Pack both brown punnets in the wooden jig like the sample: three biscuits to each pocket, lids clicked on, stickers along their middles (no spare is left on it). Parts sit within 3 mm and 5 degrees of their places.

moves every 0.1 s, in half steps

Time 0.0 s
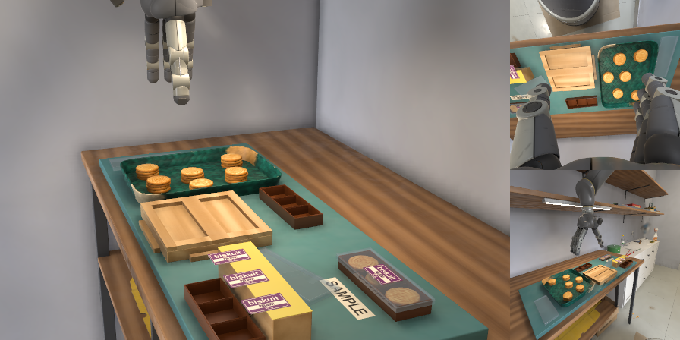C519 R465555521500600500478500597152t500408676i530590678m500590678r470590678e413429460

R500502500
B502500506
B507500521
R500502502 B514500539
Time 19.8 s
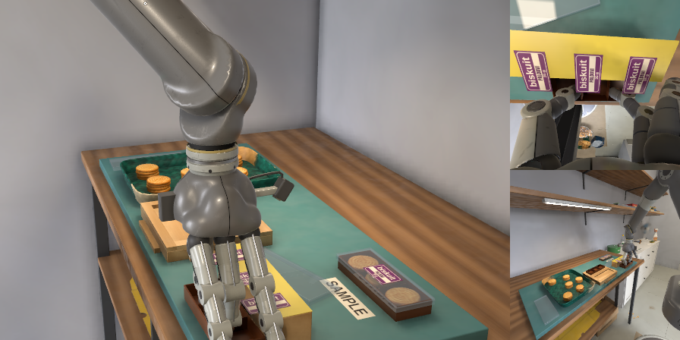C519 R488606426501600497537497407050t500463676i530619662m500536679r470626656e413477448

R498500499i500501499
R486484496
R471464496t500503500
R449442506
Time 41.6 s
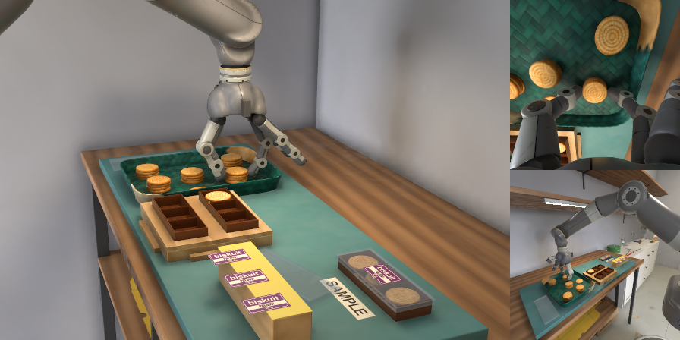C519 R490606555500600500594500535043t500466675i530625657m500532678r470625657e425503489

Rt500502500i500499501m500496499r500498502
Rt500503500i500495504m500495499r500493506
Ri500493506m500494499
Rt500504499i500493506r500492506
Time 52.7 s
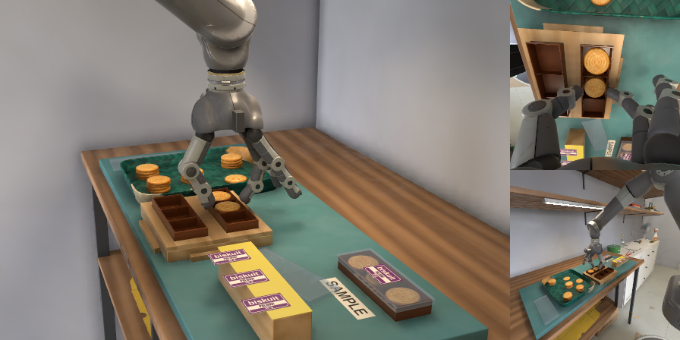C519 R488599501500600500593501537045t500465675i530605671m500533678r470608670e414480460

Ri500511493r500509493
Rt500497500i500514490m500503500r500513490
Ri500514490r500511492
Ri500509493
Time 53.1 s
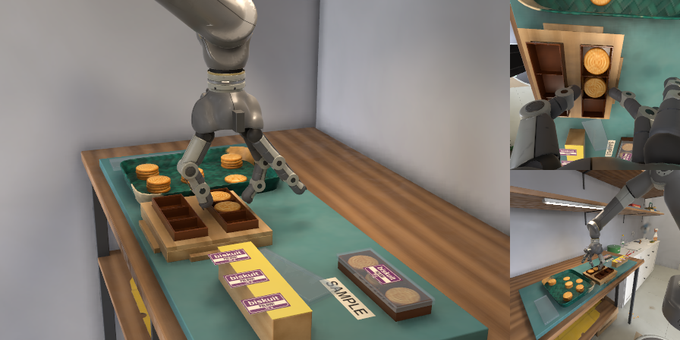C519 R488599501500600500593501537051t500462675i530619662m500536678r470617664e414480460

R498494504i500505495r500505495
R495478511500502500500i500502498r500506495
R488474536501506498500i500504496
R475482570500510500500i500503497
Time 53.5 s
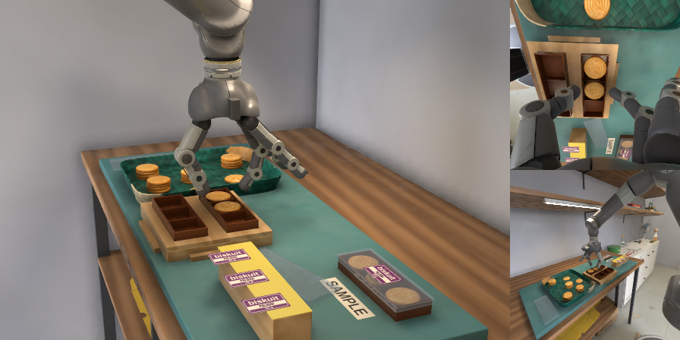C519 R486594507500600500594500534051t500461675i530621660m500536678r470624657e412479461

R465492596500512500500i500505496
R462498610500514500500
R460504614500516500500
R461510616502516501500
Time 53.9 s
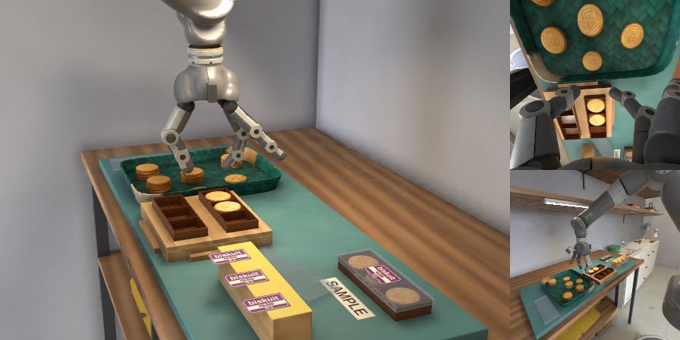C519 R477594531500600500597500523051t500461675i530623659m500536678r470625657e411482470

R460514614502514501500
R462518608503514499500
R470522587501512498500
R480524559500508500500
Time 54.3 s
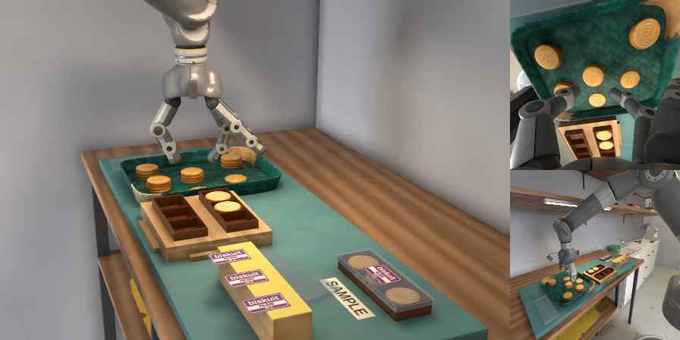C519 R469597552500600499599500513051t500461675i530623658m500536678r470625657e411488482

R491518531
R496510509503500499500
R498504499503500499500
hold
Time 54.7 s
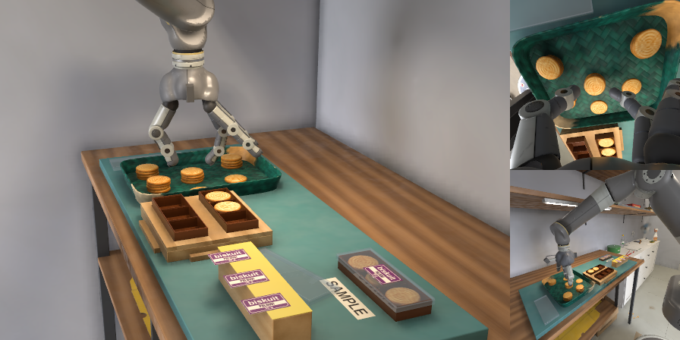C519 R468599555500600500599500512051t500461675i530623658m500536678r470625657e411490485

hold
hold
hold
R500516500
R502532501
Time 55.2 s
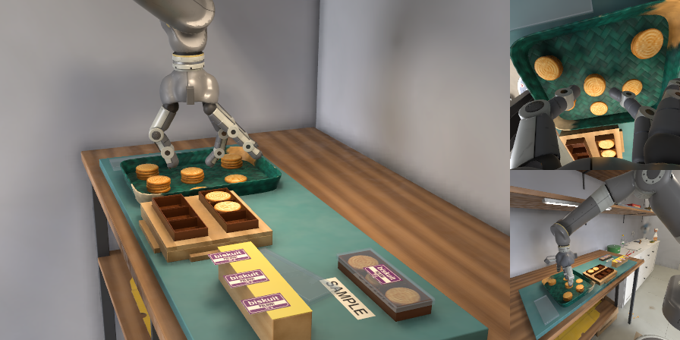C519 R468600555500600500599500512051t500461675i530623658m500536678r470625657e412490485

R502536501
R501530498
R499518497
hold
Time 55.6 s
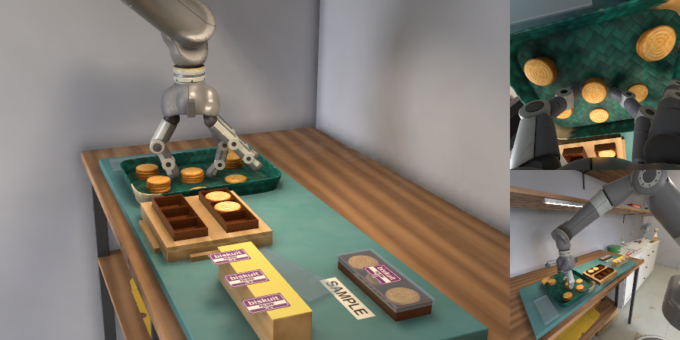C519 R468606555500600500599500512051t500461675i530623658m500536678r470625657e413492487

hold
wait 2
Rt500504500i500501498m500495500
hold
hold
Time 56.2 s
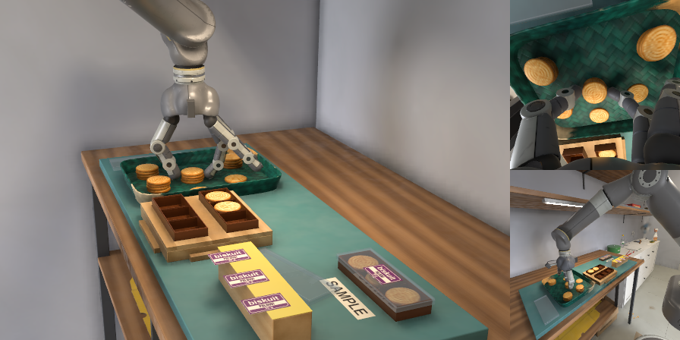C519 R468606555500600500599500512046t500464675i530621660m500533678r470625657e413492486

Rt500504500m500496500
Rm500496500
Rt500501500i500505496m500497499
Rt500502500i500501499m500495499r500496503
Ri500498501r500493506
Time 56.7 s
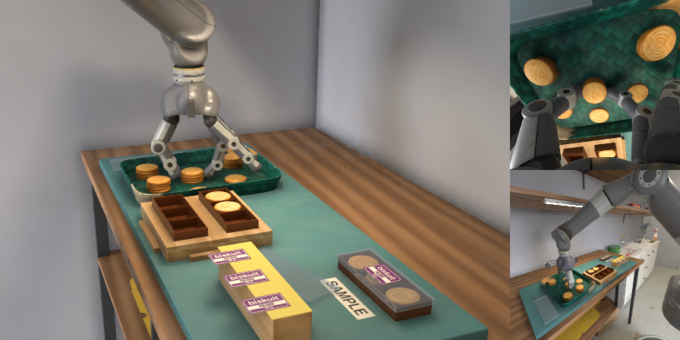C519 R468606555500600500599500512042t500465676i530619662m500530678r470622659e413492486

Rt500504499i500496503m500494499r500493506
Ri500498502r500492506
Rr500493505
Ri500501499r500495504
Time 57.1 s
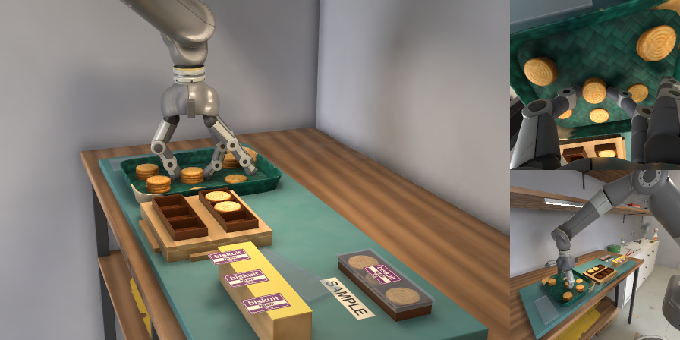C519 R468606555500600500599500512041t500466675i530614666m500530678r470614666e413492486

R502490496r500494504
R505468489499498502500i500499501r500496502
R514454465499496502500i500497502r500499500
R525456430500492500500i500498502r500498501
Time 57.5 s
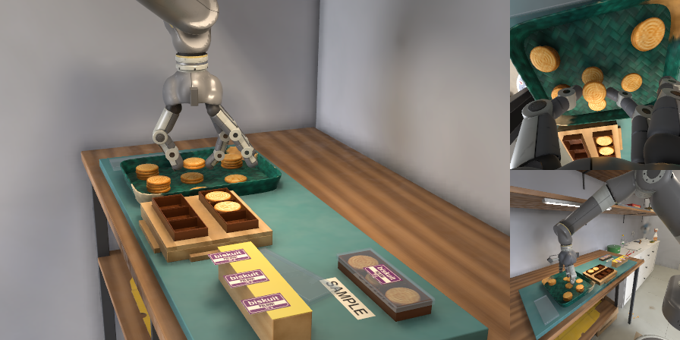C519 R470600551500600500599500513040t500466675i530613667m500529678r470609669e412489483

R533464403500490500500i500499500r500497502
R538474392500488500500i500499500r500496502
R538486390499488502500
R539492388499488502500t500504500i500495503
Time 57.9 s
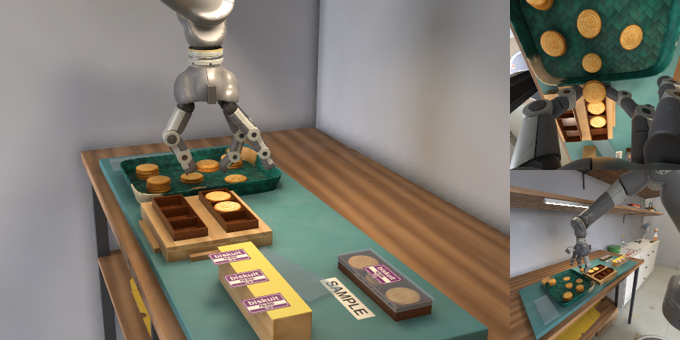C519 R478594529500600501598500522040t500466675i530611668m500529678r470605671e411482470

R540496386497488501500
R540498386498488499500
R540504391500488500500
R536508396499488502500
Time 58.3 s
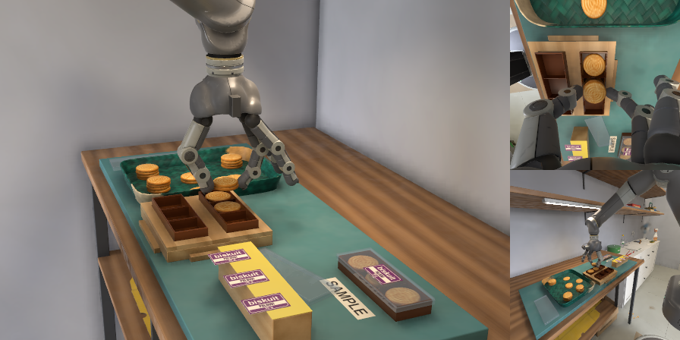C519 R487593504500600501595500532039t500467676i530607670m500529678r470605671e412479460

R530512413497490501500
R521514439498494499500t500504499i500499501m500494499
R512514468
R505508489
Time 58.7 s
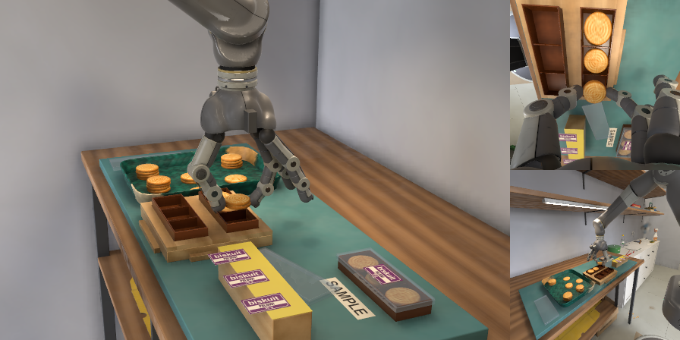C519 R492595490499600500593501536039t500467676i530606671m500529678r470605671e414479456

hold
hold
hold
hold
R500512500
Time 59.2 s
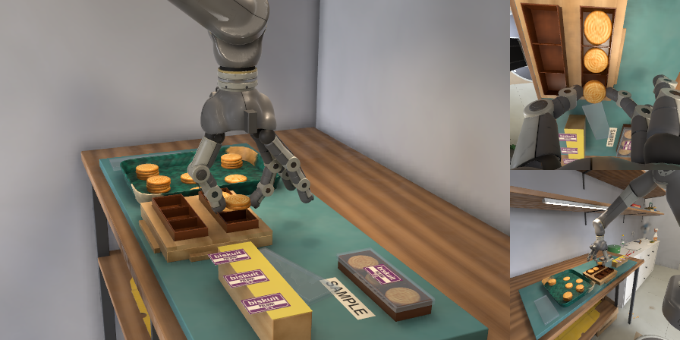C519 R493596490499600500593501536038t500467676i530606671m500529678r470605671e414479456

R499522497500498500500
R499518497
R500508500
hold
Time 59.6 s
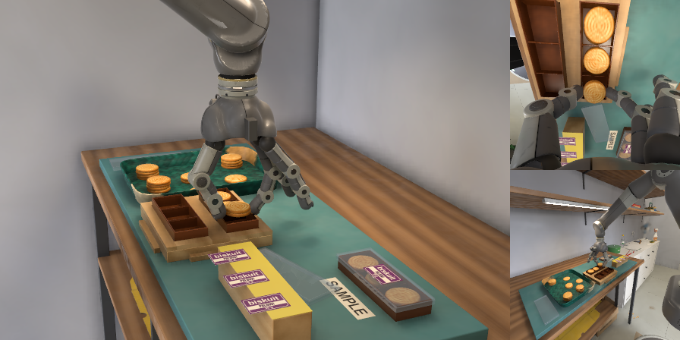C519 R493598489499600500593501537038t500467676i530606671m500528678r470605671e415479456

hold
hold
Rt500503499m500496499
Rt500501500m500499500
Rt500499500m500501500
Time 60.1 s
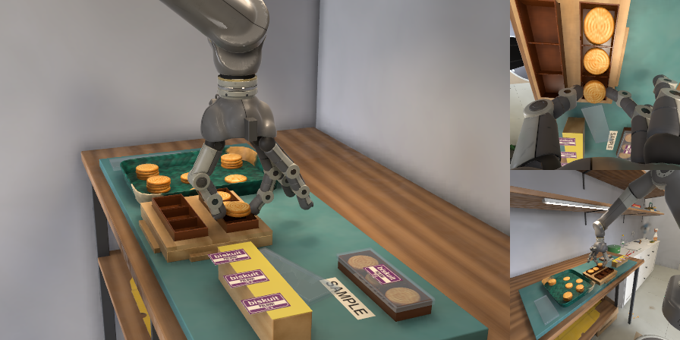C519 R493598489499600500593501537039t500467676i530606671m500529678r470605671e415479456

Rt500497500m500502500
Rt500496500m500503500
Rt500495500m500504500
Ri500509494m500505500r500510494
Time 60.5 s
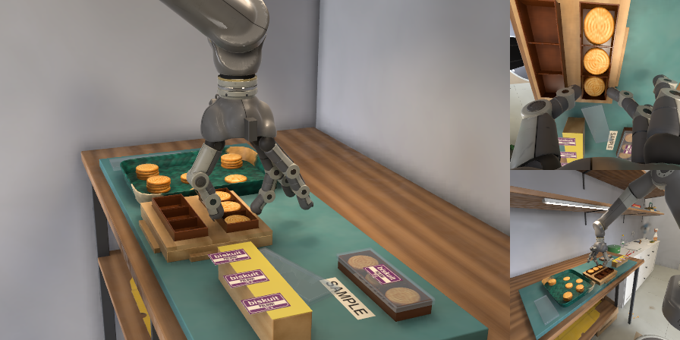C519 R493598489499600500593501537047t500463676i530606671m500533678r470605671e415479456

Rt500498500i500514490m500504500r500513492
Ri500513490m500503500r500513491
Ri500510492r500510492
R499500502i500507495r500507494
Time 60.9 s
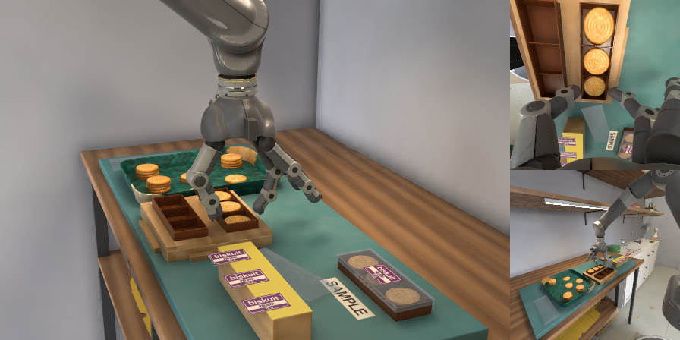C519 R492598489499600500593501537051t500462676i530621660m500536678r470621660e415479456

R497488507500502500500
R492476518500504500500i500502498r500503498
R482476551500508500500
R471486584500512500500i500502498
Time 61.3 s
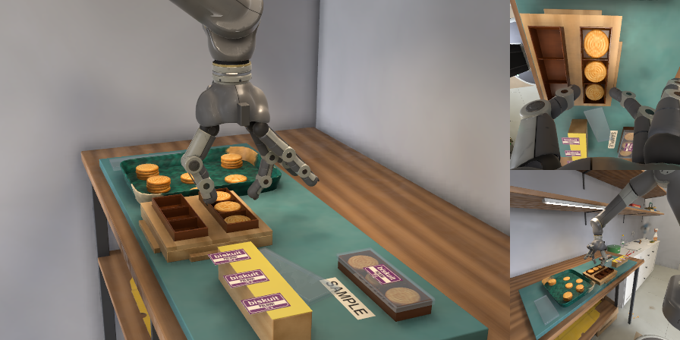C519 R489594497499600500595501533051t500462676i530622660m500536678r470625657e413478457

R464496604498514499500
R461502612500514500500i500504496
R460504614501516498500
R460508614500516500500
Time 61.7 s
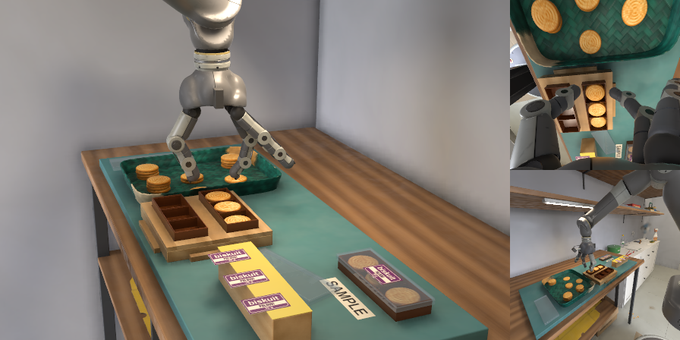C519 R480594522500600499598500521052t500462676i530622659m500536678r470625657e411480466

R459510615502516501500
R461514612503516499500i500504496
R462518608501514498500
R465522598500514500500
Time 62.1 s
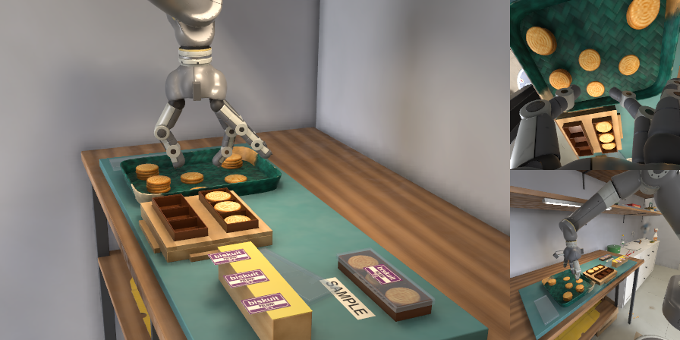C519 R471597546500600499600500509052t500462676i530622659m500536678r470625657e411486479

R474524572502510501500
R485522544503506499500
R494514519
hold
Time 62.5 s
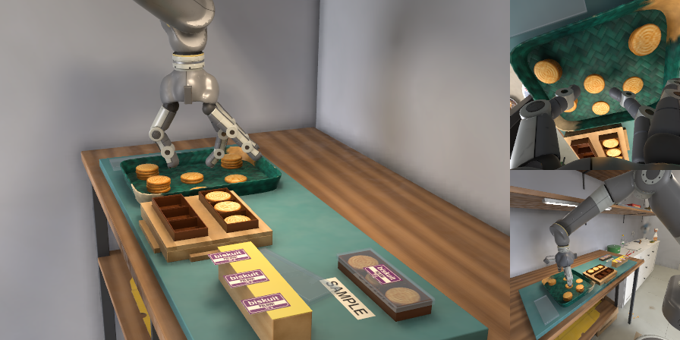C519 R468600555500600500600500505052t500462676i530622659m500536678r470625657e411490486

hold
hold
hold
R500516500
